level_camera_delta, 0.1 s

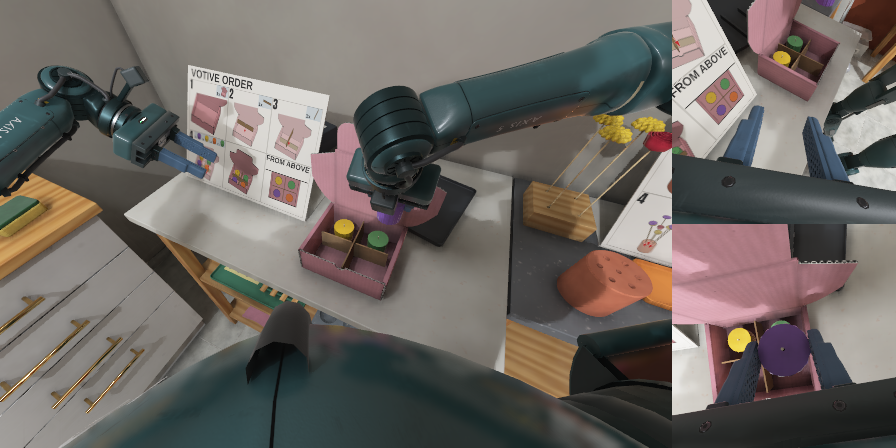R 95 305 317, 21 86 47, 92 -1 -39, 46. L -249 294 406, 82 57 -8, -9 0 -100, 40. Base. Head -9 49. Camera 506, 0 76 65, 100 0 0

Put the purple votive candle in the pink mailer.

R446540504505502499494 L500500500 B500500500
